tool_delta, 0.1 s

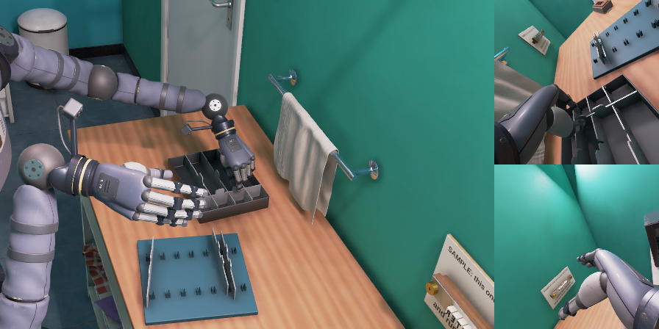R -47 691 858, 85 33 41, 51 -29 -81, 96, tips 15 -12 123, 21 106 124, 4 106 125, -13 107 122, -28 104 102. L 66 1164 1462, 16 99 -5, -52 13 84, 4, tips 15 -33 124, 16 -61 126, 6 -44 71, -10 -41 64, -22 -40 58. Base. Camera 1227, 5 60 80, 100 -8 0

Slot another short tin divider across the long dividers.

R500500500 L502493467500500497499t500501500i500500500m500500502r500500501l501500501 B500500500
